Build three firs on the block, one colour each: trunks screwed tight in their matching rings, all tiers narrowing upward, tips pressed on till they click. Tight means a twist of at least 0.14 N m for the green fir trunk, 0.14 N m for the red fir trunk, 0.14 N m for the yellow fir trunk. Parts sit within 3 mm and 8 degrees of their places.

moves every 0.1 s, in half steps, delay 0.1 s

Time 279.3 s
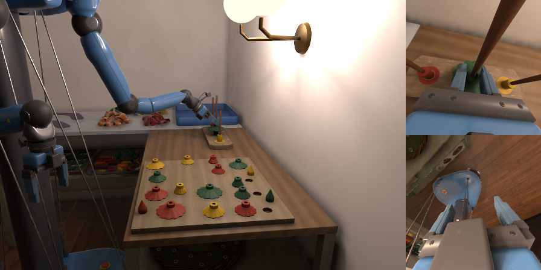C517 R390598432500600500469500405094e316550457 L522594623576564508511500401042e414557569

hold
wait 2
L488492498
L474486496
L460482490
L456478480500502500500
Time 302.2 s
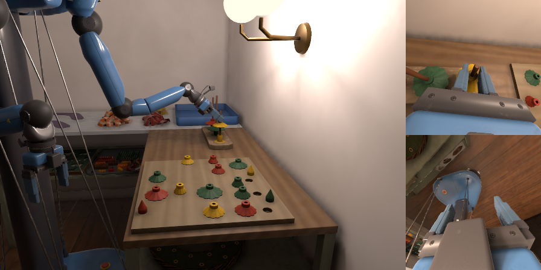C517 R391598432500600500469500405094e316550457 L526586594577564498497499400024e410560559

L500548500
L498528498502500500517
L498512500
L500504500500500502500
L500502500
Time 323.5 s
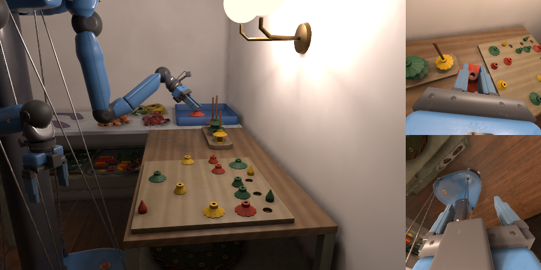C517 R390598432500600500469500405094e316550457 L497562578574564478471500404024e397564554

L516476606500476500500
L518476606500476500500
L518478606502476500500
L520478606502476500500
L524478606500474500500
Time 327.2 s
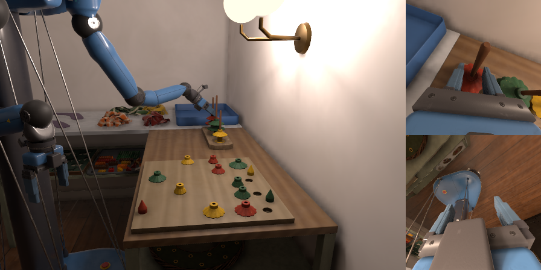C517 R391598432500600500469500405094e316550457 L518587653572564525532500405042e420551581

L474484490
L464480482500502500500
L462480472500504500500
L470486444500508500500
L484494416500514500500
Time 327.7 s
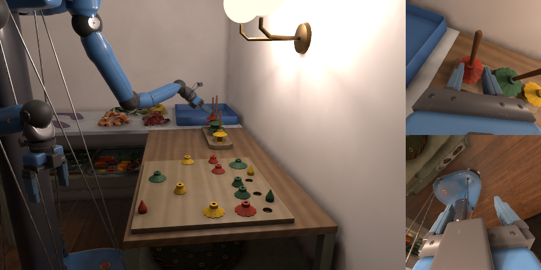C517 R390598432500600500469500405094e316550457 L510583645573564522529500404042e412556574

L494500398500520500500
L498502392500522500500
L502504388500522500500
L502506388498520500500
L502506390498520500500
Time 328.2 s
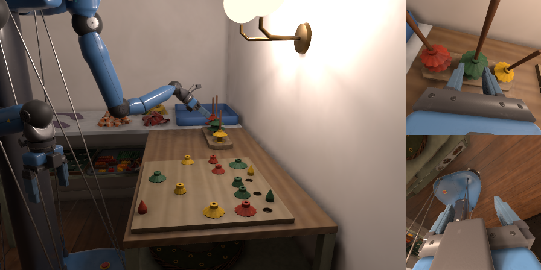C517 R391598432500600500469500405094e316551457 L509583616576565508511500401042e404562561

L502504390500522498500
L502504388500522498500
L502504388498522500500
L500504388498522500500
L500504390500522500500
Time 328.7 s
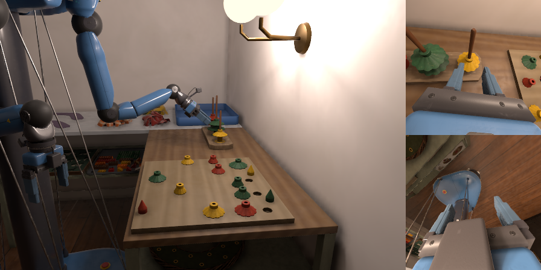C517 R391598432500600500469500405094e316550457 L509584585576564493491500400042e396564552

L500504390500522500500
L502504390498522500500
L502504390498520500500
L500504388500520500500
L500504390500522500500
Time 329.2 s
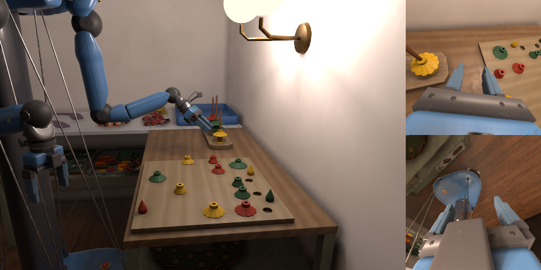C517 R391598432500600500469500405094e316550457 L509586554573565479472500404042e390564548

L502504390498522500500
L502504390498522500500
L500504390500522500500
L500504390500522500500
L502504390498522500500
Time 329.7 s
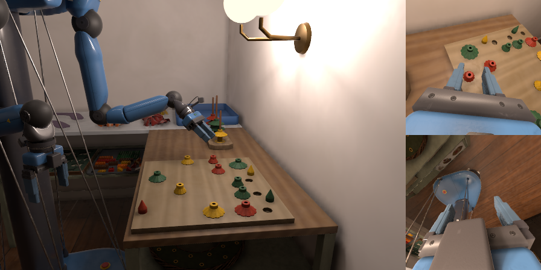C517 R390598432500600500469500405094e316550457 L510587523567565464453500412042e392564547

L502504390498520500500
L502506392500520500500
L502504392500522500500
L502504390500522500500
L500504390498522500500
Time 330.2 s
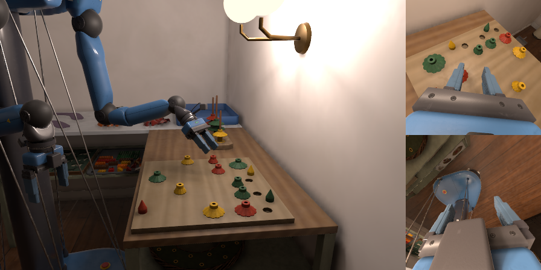C517 R390598432500600500469500405094e316550457 L510588493559565452436500423042e399563543

L500506390498522500500
L502506392500520500500
L502504392500520500500
L500504392500522500500
L500502392498522500500
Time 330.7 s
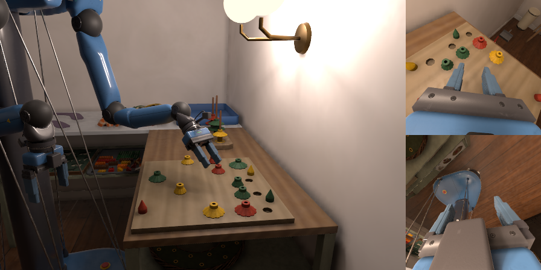C517 R391598432500600500469500405094e316550457 L510590463548565441422500437042e411560534

L502504392498520500500
L502506392500520500500
L500512398500520500500
L500518410500518500500
L502522440500512500500
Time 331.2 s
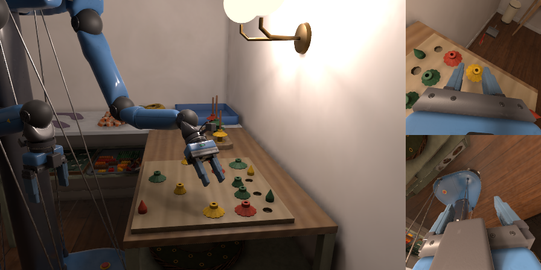C517 R391598432500600500469500405094e316550457 L510594434536565433412500453042e424552520

L502522470
L502514490500502500500
hold
hold
hold
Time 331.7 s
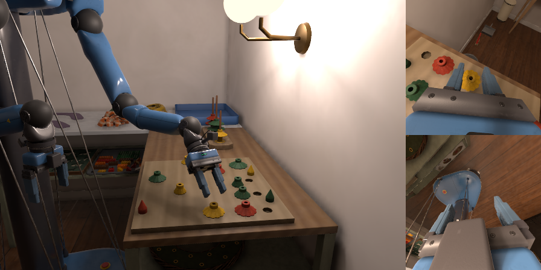C517 R390598432500600500469500405094e316550457 L510597430534565432411500455042e426550517

L500508500
L500518500
L500528500
L500534502
L500530502
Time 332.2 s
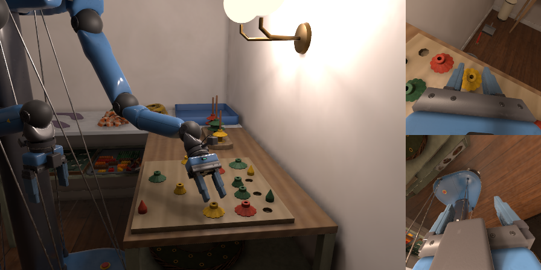C517 R391598432500600500469500405094e316550457 L510603430534565432411500455042e427549517

L500518500500500500460
L500508500500500500460
L500504500500500498460
hold
L498500500500500500461
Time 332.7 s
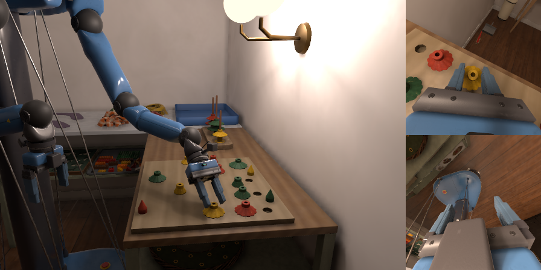C517 R391598432500600500469500405094e316550457 L510605430535564432411501455024e427549516

hold
hold
L500500500
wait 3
L500488500
L500474500
L500456500
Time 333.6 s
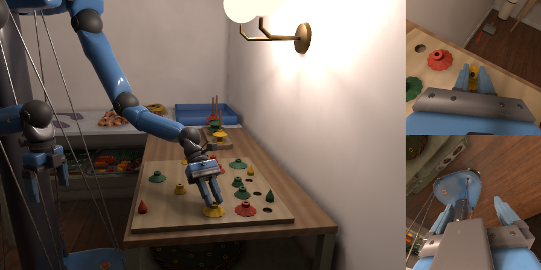C517 R391598432500600500469500405094e316550457 L510604430534564432411500455023e427549517

L500446500
L500452500
L500468500
L500484500
hold
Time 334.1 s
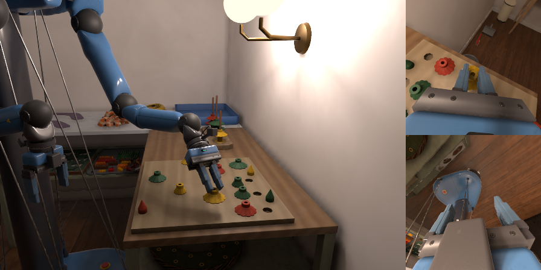C517 R390598432500600500469500405094e316550457 L510593430534564432411500455023e426550518

hold
L502496514498498500500
L504490534498494500500
L506482564500488500500
L508478590500482500500
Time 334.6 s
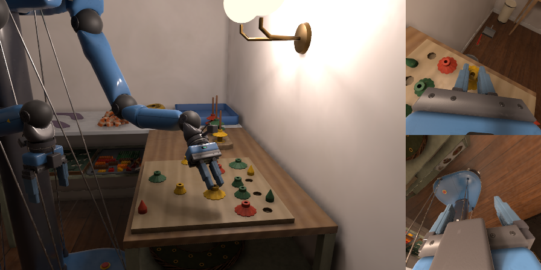C517 R391598432500600500469500405094e316550457 L511591435537564432412500452023e423553522

L510476602500480500500
L510474608500480500500
L512474608500480500500
L512474608500478500500
L512474608500478500500
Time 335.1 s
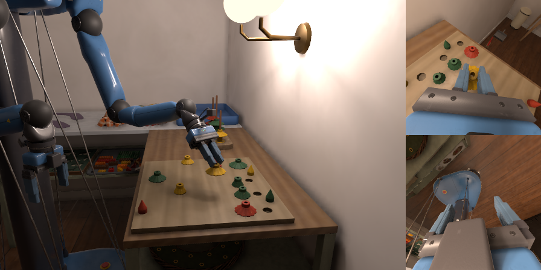C517 R390598432500600500469500405094e316550457 L513584464549564440423500437023e413560534

L512474610500480500500
L512474610502480500500
L512474610502478500500
L512474610500478500500
L512474610500478500500
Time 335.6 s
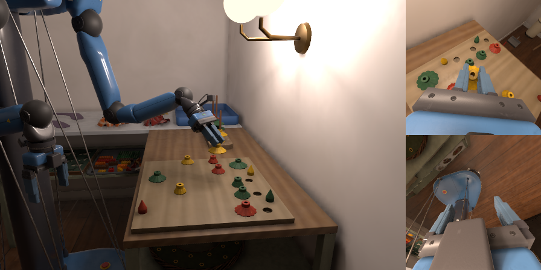C517 R391598432500600500469500405094e316550457 L516577494559564451437500423023e407562542

L512474610500478500500
L512474610500478500500
L512474610502478500500
L512474610502478500500
L512472612500478500500
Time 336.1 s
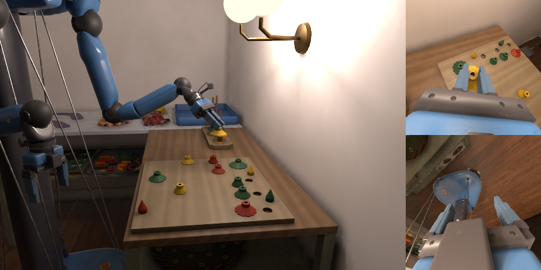C517 R390598432500600500469500405094e316550457 L519570524568564464454500411023e405562547

L510472610500480500500
L510472610500480500500
L512474610502478500500
L512476610502478500500
L512478612500478500500
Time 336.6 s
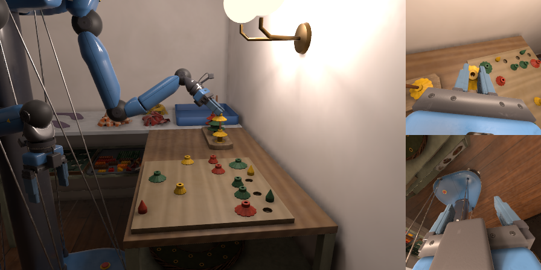C517 R390598432500600500469500405094e316550457 L522562555574564479472500404023e410561553

L510480612500478500500
L510482612500478500500
L510488608500478500500
L508496600502480500500
L506506572502486500500
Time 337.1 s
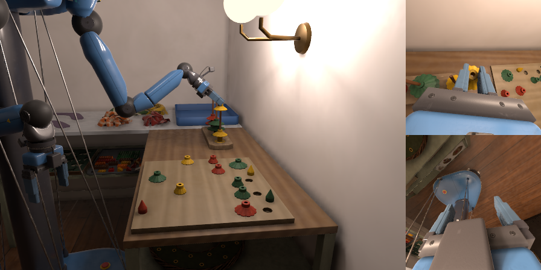C517 R391598432500600500469500405094e316550457 L525558585577564493492499400023e416558561

L504512540500492500500
L502508516
hold
hold
L498500498
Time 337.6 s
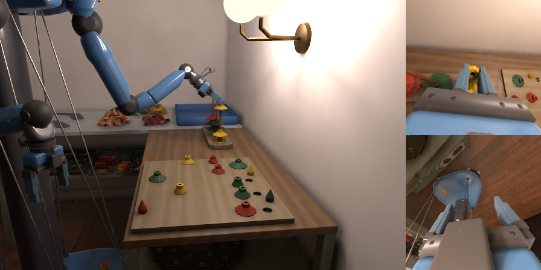C517 R391598432500600500469500405094e316550457 L526560594577564498497500400023e417558562

hold
L500506500
L498514500
L498522500
L498528500
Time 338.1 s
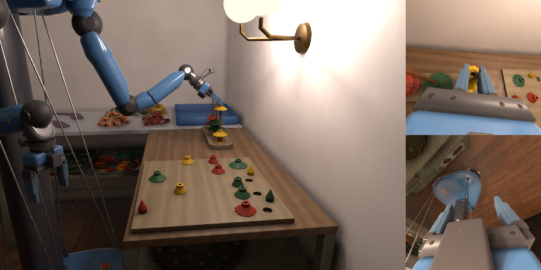C517 R391598432500600500469500405094e316550457 L525562593577564497497500400023e415558562

L500542500
L500564500
L498578500
L498580500
L498568500
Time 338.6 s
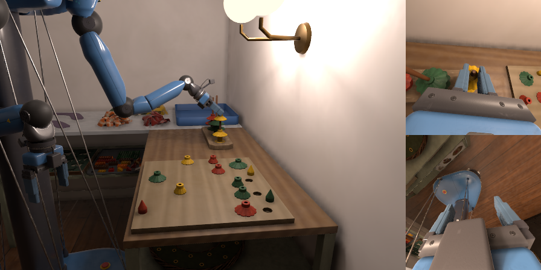C517 R391598432500600500469500405094e316550457 L525578594577564497497500400023e411560559

L498544498
L500520498500498502519
L500508498
L498502500500500500500
hold
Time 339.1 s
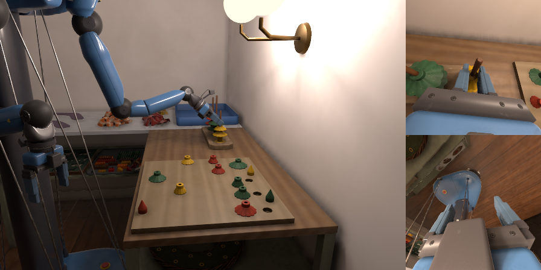C517 R391598432500600500469500405094e316550457 L525587594577564498498500400023e410561559

hold
hold
hold
hold
L488494500
L474486500
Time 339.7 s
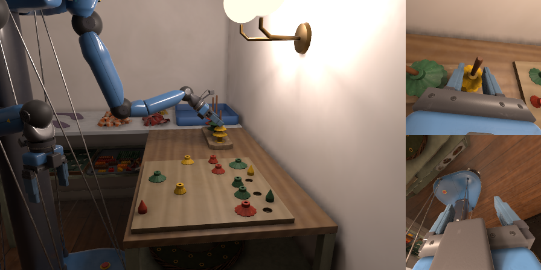C517 R391598432500600500469500405094e316550457 L524587594577564498498500400042e409561558

L460480496
L454478488500502500500
L466488458500508500500
L488498426500514500500
L510508408500518500500
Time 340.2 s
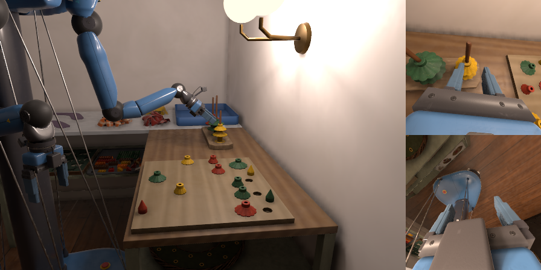C517 R390598432500600500469500405094e316551457 L515583585576564494492500400042e401563554

L524510402500518500500
L532512400500518500500
L538512402500520500500
L538512402500520500500
L538510402498518500500
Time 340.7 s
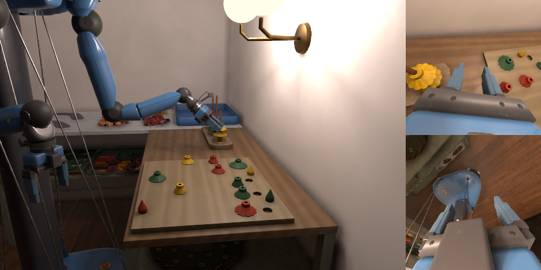C517 R391598432500600500469500405094e316550457 L524586557574564481475501403042e404563551

L538512402498518500500
L540512404500520500500
L538514404500520500500
L538514406500518500500
L536520412500518500500
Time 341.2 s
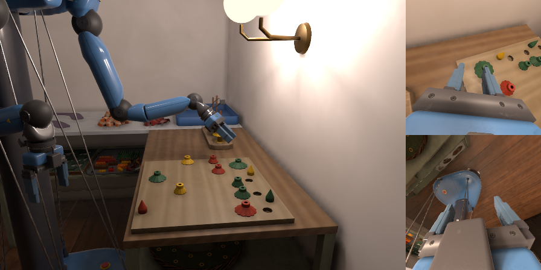C517 R391598432500600500469500405094e316550457 L535590530569565468458500409042e415560547

L530524422498516500500
L518526450498510500500
L508526482
L502516498
hold
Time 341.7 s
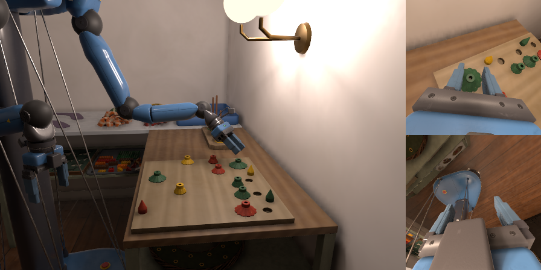C517 R391598432500600500469500405094e316550457 L540597519567564462451500413042e421558545

hold
L500500500
hold
L502508500
L502516500
L500528500
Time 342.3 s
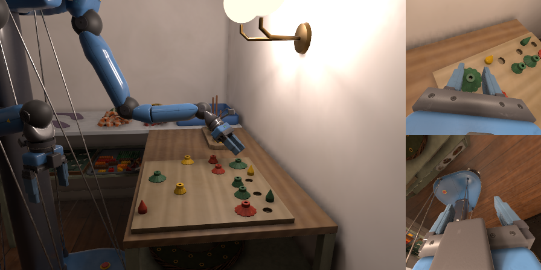C517 R391598432500600500469500405094e316550457 L540598519567564462451500413042e421558545

L500534500
L500530500
L500518502500500498460
L498510502500500498460
L498504500500500500460
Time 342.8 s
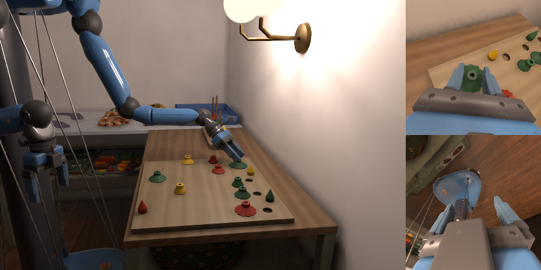C517 R391598432500600500469500405094e316550457 L540605519567564462451500413042e421557545

hold
hold
L500500500500500500473
hold
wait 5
L500488500
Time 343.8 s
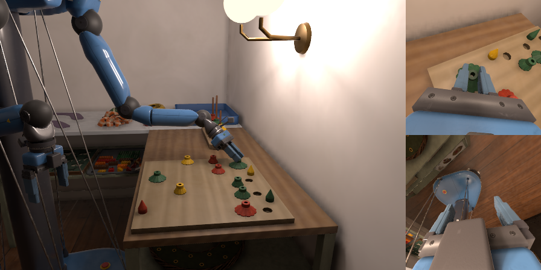C517 R390598432500600500469500405094e316550457 L540605519567564462451500413024e421557545

L500474500
L500456500
L500444500
L500452500
L500468500
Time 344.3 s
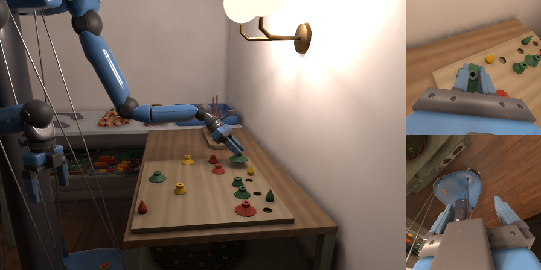C517 R391598432500600500469500405094e316550457 L540595519567564462451500413024e421558545

L500484500
hold
hold
L498492514500498500500
L494480530500494500500
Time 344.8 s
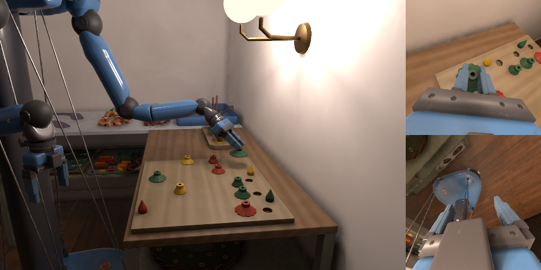C517 R391598432500600500469500405094e316550457 L540592519567564462451500413024e420558545

L490466556500490500500
L486454578500486500500
L484448590500484500500
L484446596500484500500
L486444596500484500500
